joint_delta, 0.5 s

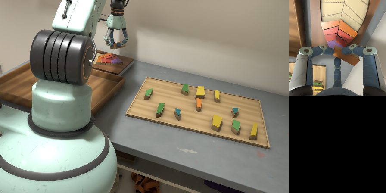R joints -14 52 56 1 66 30, 617 171 113, -4 4 -100, 96 -28 -5, 23, tips 0 -19 132, 18 9 133, -17 9 133. Torso joints 278. Base. Camera -535 -368 600, 82 25 -51, 35 -93 10

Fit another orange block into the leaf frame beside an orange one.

R500499501500500499485t500502499i493497497m506497497 B502567499
